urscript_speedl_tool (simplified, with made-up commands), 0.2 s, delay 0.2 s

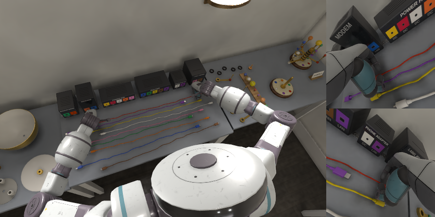R 332 1263 794, 12 99 -4, -27 7 96, 5, tips 24 40 133, 27 76 135, 8 55 93. L -369 1257 539, -6 99 -11, 40 -8 -91, 5, tips 24 -40 133, 27 -76 135, 9 -54 93. Base. Camera 1269, 6 88 47, 100 -7 0

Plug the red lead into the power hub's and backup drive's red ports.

right: speedl(in_tool([-0.024, -0.001, 0.007, 0.00, 0.00, 0.00]), a=5)
right: rq_move(244)
right: set_thumb([0.000, 0.000, 0.000])
right: set_index([0.000, 0.000, 0.000])
right: set_middle([0.000, 0.000, 0.000])
left: speedl(in_tool([0.002, -0.003, 0.012, 0.00, 0.00, 0.00]), a=5)
left: rq_move(244)
left: set_thumb([0.000, 0.000, 0.000])
left: set_index([0.000, 0.000, 0.000])
left: set_middle([0.000, 0.000, 0.000])
set_base([0.000, 0.000, 0.00])
